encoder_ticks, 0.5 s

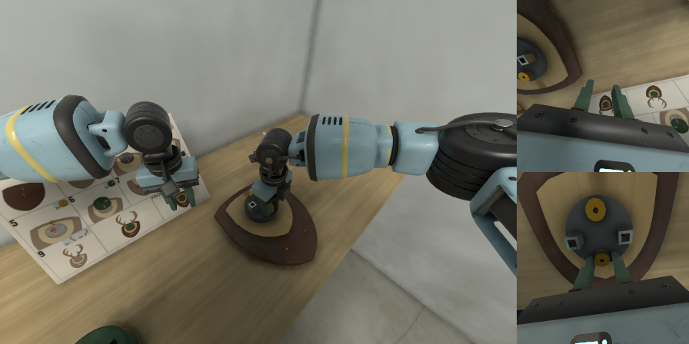R joints 118 15 -107 87 -83 76 22, 506 -38 928, 0 0 -100, 75 -66 0, 32. L joints 119 43 -94 110 95 -89 -100, 464 187 1003, 0 0 -100, -24 97 -1, 34. Torso joints 447. Base. Head 0 42. Camera 174 0 1367, 74 0 -67, 0 -100 0
3391,2214,835,3036,1105,2909,2297,32,3397,2538,984,3297,3127,1035,913,34,447,0,0,2048,2047,2526

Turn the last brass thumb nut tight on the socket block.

3376,2215,857,3027,1089,2928,1561,32,3398,2539,984,3297,3128,1035,913,34,446,0,0,2048,2048,2526
